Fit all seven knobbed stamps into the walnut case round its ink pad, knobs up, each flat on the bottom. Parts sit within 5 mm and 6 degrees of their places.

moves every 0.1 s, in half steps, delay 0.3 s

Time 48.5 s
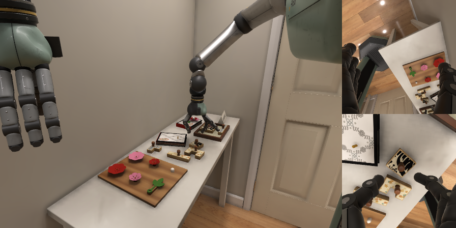C518 R532593460500600500600500500048t500466645i523599632m500532646r477603629e584470475 L440528325500600500450500587126t500576645i523426647m500426647r477426647e468431260

R500500497t500501500i500502498m500499500
R504514495t500505500m500495500
R508528494t500508500m500492500
R508542494t500511500m500489500
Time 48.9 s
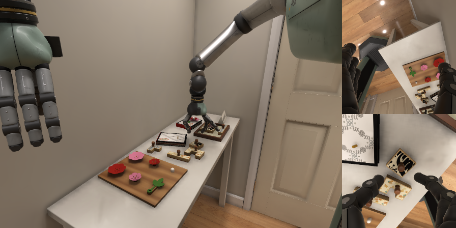C518 R532593460500600500600500500048t500466645i523603629m500532646r477603629e584470475 L440528325500600500450500587126t500576645i523426647m500426647r477426647e468431260

R505546494t500511500m500489500
R504538495t500511500m500489500e475518494
R502526496t500501500m500499500e479508496
R503512498t500504499i500501499m500494498r500498502
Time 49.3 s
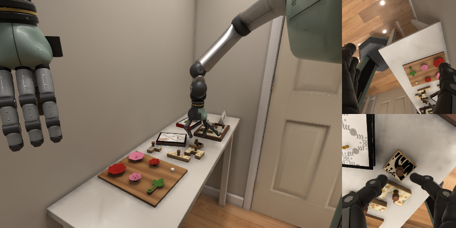C518 R533602459500600500600500500029t500476645i523600632m500522646r477603629e580474474 L440528325500600500450500587126t500576645i523426647m500426647r477426647e468431260

Rt500501500i500503497m500499500r500500501
Rt500504501m500497501
Ri500503497m500498501
Rt500504501m500497501
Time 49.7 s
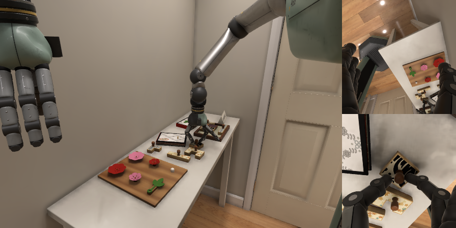C518 R533605459500600500600500500018t500480644i523599632m500516645r477602630e578475474 L440528325500600500450500587126t500576645i523426647m500426647r477426647e468431260

Rt500503499m500495499
Rt500507497i500501499m500489496r500498501
Rt500509496i500497502m500485494r500495504
Rt500508497i500494504m500489495r500493506
Ri500494504m500489496r500494505
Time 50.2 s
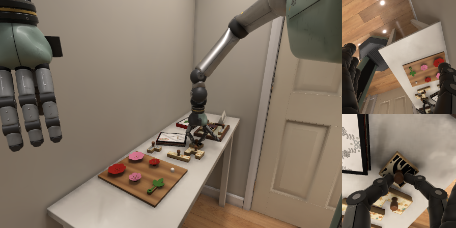C518 R533605459500600500600500500013t500483645i523599632m500514647r477601631e578475474 L440528325500600500450500587126t500576645i523426647m500426647r477426647e468431260

R502494499t500507498i500497502m500490496r500496503
R502476499t500506498i500499500r500496502
R500452500m500491497r500498502
R501428502500498500500
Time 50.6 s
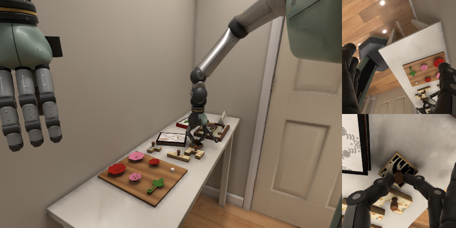C518 R533605459500600500600500500011t500484645i523589640m500513646r477592638e578475474 L440528325500600500450500587126t500576645i523426647m500426647r477426647e468431260

R506414508502494499500m500492497r500496503
R512422526502490499500t500505498r500496502
R519444546502488499500i500506496m500492497r500498501
R529466568499486498500r500503498
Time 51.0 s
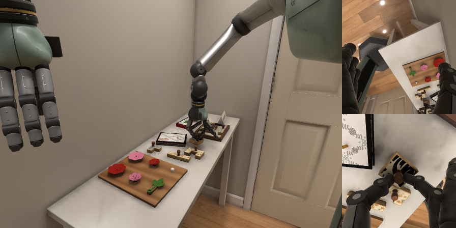C518 R533596459500600500600500501011t500484645i523585643m500513646r477589640e583471475 L440528325500600500450500587126t500576645i523426647m500426647r477426647e468431260

R535484584499482498500i500507496m500493497
R538496591502480499500r500508495
R538500594502482499500
R534506579502486499500
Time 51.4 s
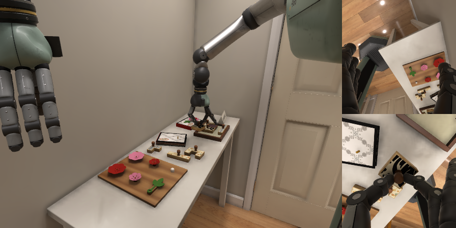C518 R537584469500600501600500509011t500484645i523585642m500513646r477584643e594465476 L440528324500600500450500587126t500576645i523426647m500426647r477426647e468431260

R527516560502490499500m500491497
R519538538502494499500i500499501r500499500
R509556518t500506498i500498501r500499501
R504552505
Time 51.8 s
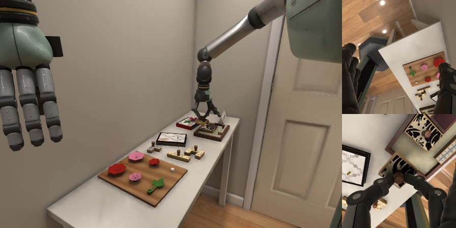C518 R545585490501600501597499523011t500484645i523591639m500513646r477591638e600465475 L440528325500600500450500587126t500576645i523426647m500426647r477426647e468431260

R500536497t500505498i500499500r500496502
R500518497r500498501
Ri500505497m500492497
Ri500506496r500498501
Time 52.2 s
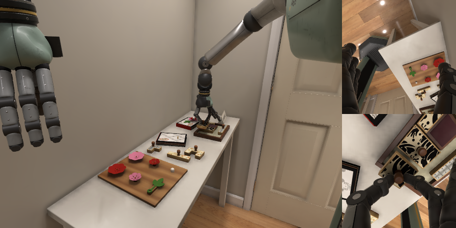C518 R547595495501600501597499525011t500484645i523586642m500513646r477591639e594469475 L440528325500600500450500587126t500576645i523426647m500426647r477426647e468431260

hold
hold
R502502496502500499500
R502508496r500498501
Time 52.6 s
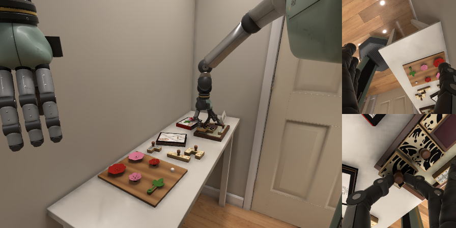C518 R547597494501600502597499525011t500484645i523588641m500513646r477587641e593469475 L440528325500600500450500587126t500576645i523426647m500426647r477426647e468431260

R502510496500500497500
R503506498
R504504499
R504504502
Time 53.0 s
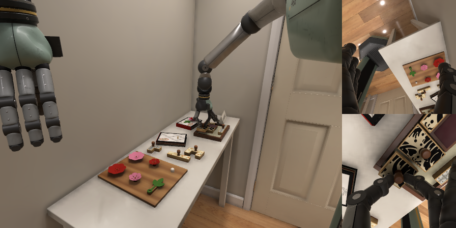C518 R547598494502600502597498525011t500484645i523588641m500513646r477585642e592470475 L440528325500600500450500587126t500576645i523426647m500426647r477426647e468431260

R503506500
R502510499
R499512498
R496510498
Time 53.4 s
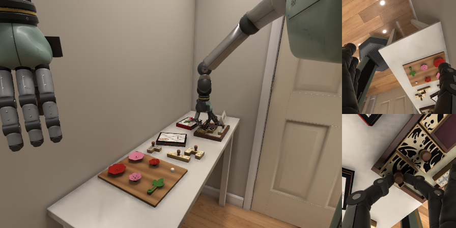C518 R548600495503600502597497525011t500484645i523588641m500513646r477584642e591471475 L440528325500600500450500587126t500576645i523426647m500426647r477426647e468431260

R498506497
R499502496
R500500497
hold
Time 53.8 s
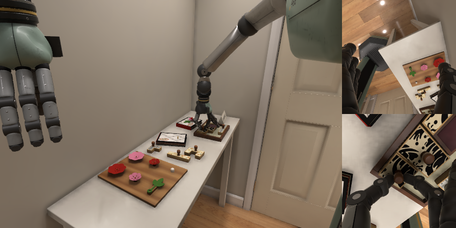C518 R547603495503600502597497525011t500484645i523588641m500513646r477584642e589473475 L440528325500600500450500587126t500576645i523426647m500426647r477426647e468431260

Rt500504499r500498501
hold
Rt500503499m500494497r500499500
Rt500501499i500501499m500498499r500501500
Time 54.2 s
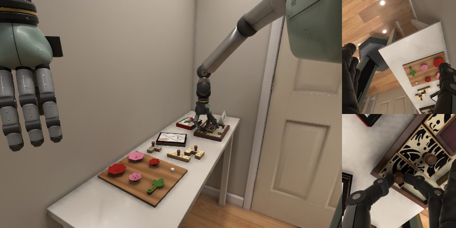C518 R547603495503600502597497525011t500484645i523588641m500513646r477584643e588473475 L440528325500600500450500587126t500576645i523426647m500426647r477426647e468431260

R500500497t500500499i500501500m500501500
Rt500499500
Rt500499500m500501500
R503496498t500498500
R503490498t500496500i500499501m500503500
R502472499t500493500i500504497m500507500r500506496
R499452496500496500500t500490500i500509493m500510500r500512492
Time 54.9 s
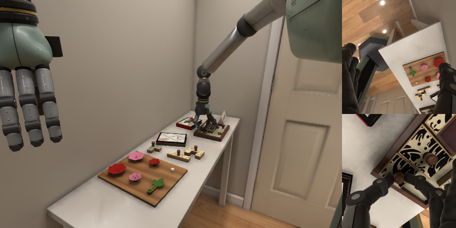C518 R547604495503600502597497525014t500483644i523588641m500515647r477584643e588473475 L440528325500600500450500587126t500576645i523426647m500426647r477426647e468431260

R497444482500488500500t500488500i500507495m500512500r500514490
R490448467500478500500t500488500i500513490m500512500
R481466442498466501500t500492500m500508500r500508493
R473488418498456501500i500507494
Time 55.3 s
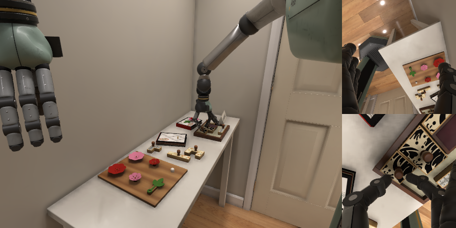C518 R547597494502600502596497527028t500476645i523590639m500522647r477592638e593469475 L440528325500600500450500587126t500576645i523426647m500426647r477426647e468431260

R470500403498448501500i500504496r500504497
R468504397498442501500
R468506397497440500500i500504497e453504500
R468506394497440500500
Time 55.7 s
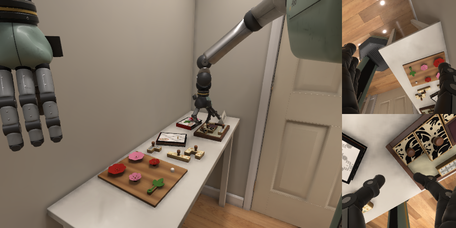C518 R543591483501600502588498548046t500467645i523600631m500531647r477600631e595467476 L441528325500600500450500587126t500576645i523426647m500426647r477426647e468431260

R466504398498444501500
R470504400497450500500i500501499
R476502421497464500500
R484502445500478500500
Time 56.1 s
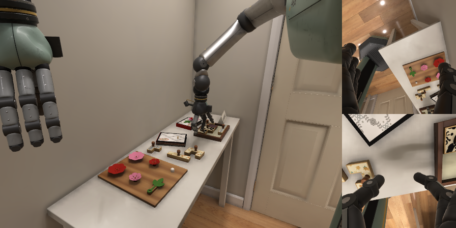C518 R534593458500600501554499584047t500467645i523602630m500532647r477603629e583469475 L440528325500600500450500587126t500576645i523426647m500426647r477426647e468431260

R493500470500490500500
hold
hold
R502498499
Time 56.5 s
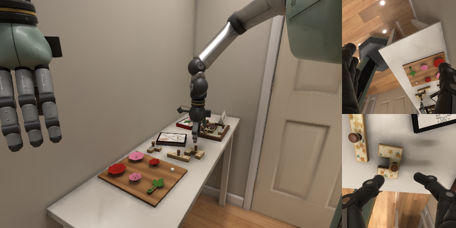C518 R530594444500600501533499595047t500467645i523603629m500532647r477602629e575472474 L440528324500600500450500587126t500576645i523426647m500426647r477426647e468431260

hold
hold
R500514497t500503500m500496500
R502528499t500507500m500493500
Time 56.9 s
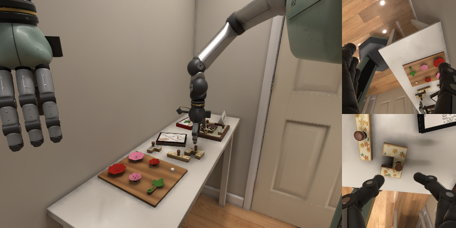C518 R530594443500600500533500595047t500467645i523603629m500532647r477602629e575472474 L440528325500600500450500587126t500576645i523426647m500426647r477426647e468431260

R503538498t500510500m500490500
R503542498t500512500m500489500
R502534499t500512500m500488500
R502522499t500506500m500495500
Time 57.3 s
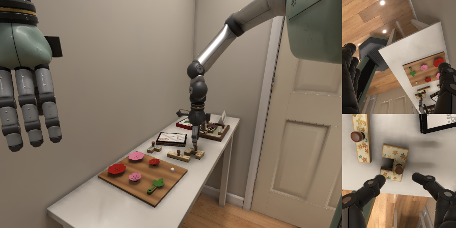C518 R529599443500600500533500595037t500471645i523603629m500526647r477602629e573475473 L440528324500600500450500587126t500576645i523426647m500426647r477426647e468431260

Rt500504499i500498501m500493498r500499501
R503502498t500501500i500500499m500498500r500500499
Rt500504500i500501500m500496500
hold
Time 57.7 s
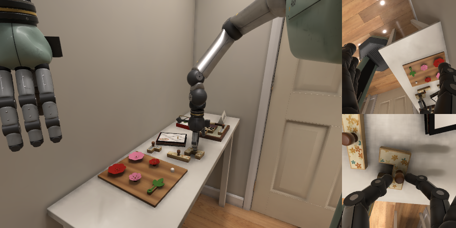C518 R529605443500600500533500595018t500481645i523602630m500517647r477602629e571478472 L440528325500600500450500587126t500576645i523426647m500426647r477426647e468431260

Rt500501500m500498499r500502498
Rt500504499i500498502m500492497r500502498
Rt500508497i500494505m500486494r500499501
Rt500509496i500494505m500485494r500495504
Rt500510496i500494505m500485494r500494505
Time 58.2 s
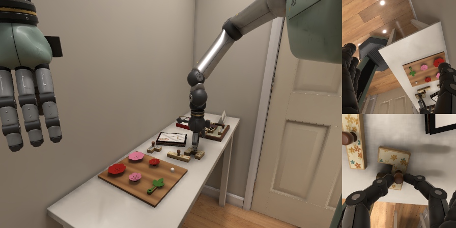C518 R530605443500600500533500595013t500483645i523602629m500514646r477599633e571478472 L440528325500600500450500587126t500576645i523426647m500426647r477426647e468431260

Ri500494505m500486494r500494505
R502494499i500493505r500495504
R502476499i500493505m500487495e501482504
R500452500498504501500i500493504
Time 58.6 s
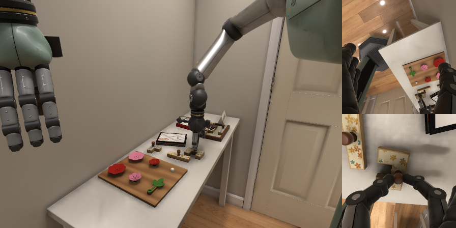C518 R530605443500600500533500595010t500484644i523597634m500512646r477594636e571478472 L440528325500600500450500587126t500576645i523426647m500426647r477426647e468431260

R501430502500522500500i500493504r500498501
R508418507500546500500i500493504
R517426520501570502500t500509497i500493504
R526444531503588500500i500493504m500487495
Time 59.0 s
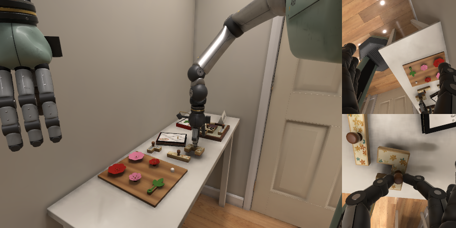C518 R530598443500600500536500593010t500484644i523588640m500512646r477589640e573474473 L440528325500600500450500587126t500576645i523426647m500426647r477426647e468431260

R530468537502594499500
R532484543500598500500t500508497m500488495
R532494543500596500500t500507497e538490501
R533496540500594500500m500489495
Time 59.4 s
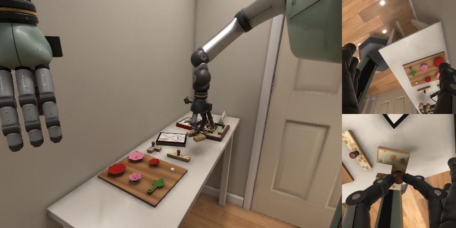C518 R534584449500600501585500553010t500484644i523580645m500512646r477584643e587468476 L440528324500600500450500587126t500576645i523426647m500426647r477426647e468431260

R533498540500596500500m500489496
R533500538500596500500
R532498539502594499500
R532498539502594499500
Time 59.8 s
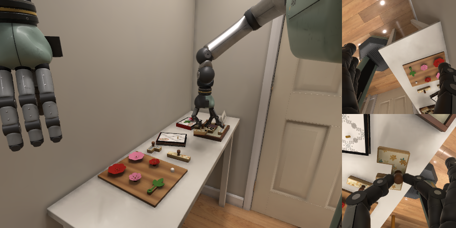C518 R541583459501600499599499484011t500484644i523579645m500512646r477584643e597466476 L440528325500600500450500587126t500576645i523426647m500426647r477426647e468431260

R531498542500596500500
R534498542500598500500
R535498544500598500500
R536498545501594502500
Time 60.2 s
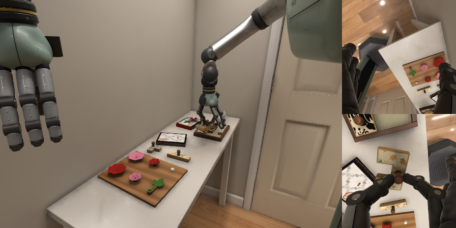C518 R548583468501600499565498424011t500484644i523579645m500513646r477584643e605465475 L440528325500600500450500587126t500576645i523426647m500426647r477426647e468431260

R539506548500590500500
R536518545500582500500
R526538531500554500500
R514554515500524500500
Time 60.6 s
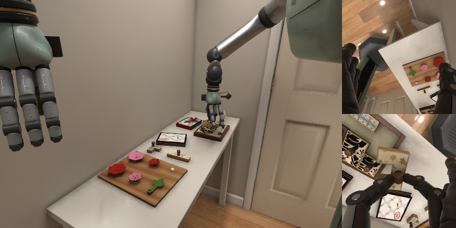C518 R556584478500600498500498400011t500484644i523579645m500513646r477584643e611464473 L440528325500600500450500587126t500576645i523426647m500426647r477426647e468431260

R505550504
R503536498e474512505
R503518498503500500500e482504503
Re491500502
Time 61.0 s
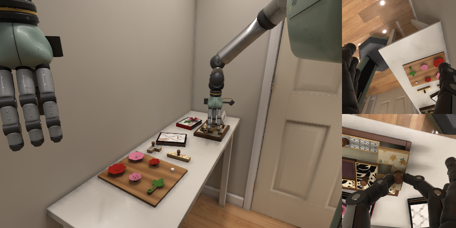C518 R559594483500600497474497404011t500484644i523579645m500513646r477584643e608467474 L440528325500600500450500587126t500576645i523426647m500426647r477426647e468431260

hold
hold
hold
R500498497
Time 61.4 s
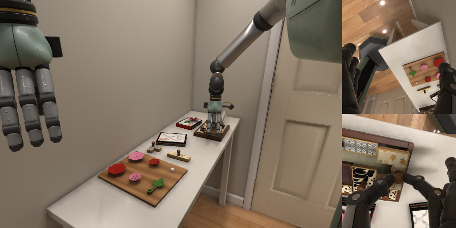C518 R559597483499600498473498404011t500484644i523579645m500513646r477584643e606467474 L440528325500600500450500587126t500576645i523426647m500426647r477426647e468431260

hold
R502502499498502501500
R502506499494502502500
R502508499
R502506499
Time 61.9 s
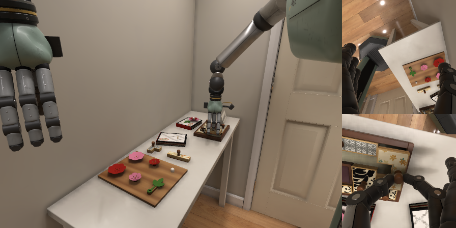C518 R559597483499600498473498404011t500484644i523579645m500513646r477584643e606467474 L440528325500600500450500587126t500576645i523426647m500426647r477426647e468431260

R501504502
R502502503
R503506500
R503512498
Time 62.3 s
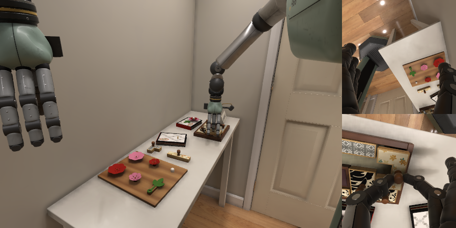C518 R559599484499600495473495404011t500484644i523579645m500513646r477584643e605468474 L440528325500600500450500587126t500576645i523426647m500426647r477426647e468431260

R502512496
R501510494
R499506496
R500504497
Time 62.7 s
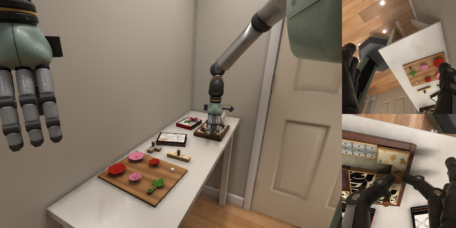C518 R560601484499600495473495404011t500484644i523579645m500513646r477584643e603469474 L440528325500600500450500587126t500576645i523426647m500426647r477426647e468431260

hold
hold
R500500497t500505498m500492497r500504498
Rt500502499m500497499r500501499
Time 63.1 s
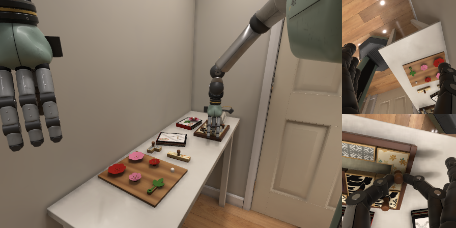C518 R560603484499600495473495404011t500484644i523579645m500513646r477584643e602470474 L440528325500600500450500587126t500576645i523426647m500426647r477426647e468431260

Rt500499500m500501500r500499500
R500500497r500499501
Rt500499500m500501500
R500492497t500499500m500501500
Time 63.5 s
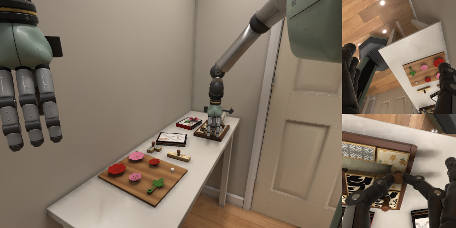C518 R560603484499600495473495404012t500484644i523579645m500513646r477585642e602470475 L440528325500600500450500587126t500576645i523426647m500426647r477426647e468431260

R500472497t500497500i500504498m500504500r500502499
R499452496500496500500t500492500i500511494m500508500r500508495
R490442487500480500500t500489500i500516490m500511500r500509494
R479448476502462499500t500487500i500517489m500512500r500512491
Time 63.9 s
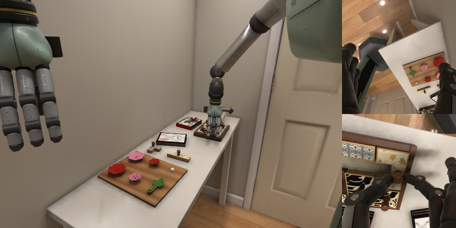C518 R559601484499600495473495404016t500482644i523579645m500515647r477585643e604469474 L440528325500600500450500587126t500576645i523426647m500426647r477426647e468431260

R459468456502442499500t500488500i500512491m500512500
R439486438502424499500t500493500i500509493m500508500r500505496
R431498431502412499500i500504496r500504497e429512508
R430502430501404502500i500503498r500504497e425510506
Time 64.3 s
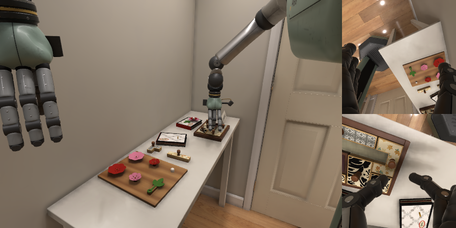C518 R554591478500600496500496400040t500470645i523598634m500527647r477595636e606466474 L441528324500600500450500587126t500576645i523426647m500426647r477426647e468431260

R435502433501404502500i500504496
R440502433500404500500r500504496
R440500433501404502500i500503497
R438502434501402502500r500504496
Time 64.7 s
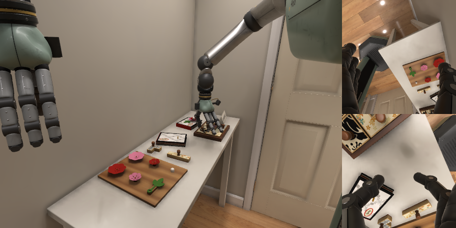C518 R541592466501600498557497418048t500467645i523599633m500532647r477598633e595468475 L440528325500600500450500587126t500576645i523426647m500426647r477426647e468431260

R436502431501402502500r500502498e409506485
R432502429498404501500
R429502425498408501500
R432504426501416502500r500505495
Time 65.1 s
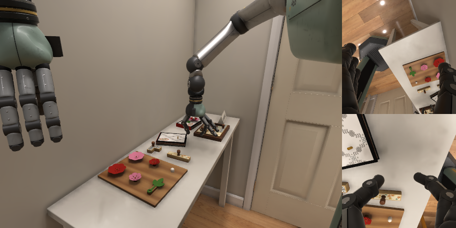C518 R528593452501600500597499476048t500466645i523602629m500532647r477598633e579470475 L441528325500600500450500587126t500576645i523426647m500426647r477426647e468431260

R444502442501438502500
R463500460498462501500
R483498478498482501500
hold
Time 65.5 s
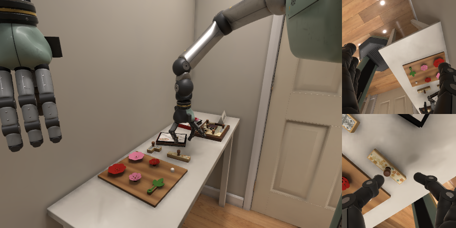C518 R511594436500600500590499544048t500466645i523602629m500532647r477597634e556472468 L440528324500600500450500587126t500576645i523426647m500426647r477426647e468431260

hold
hold
R500498500500500500500
hold
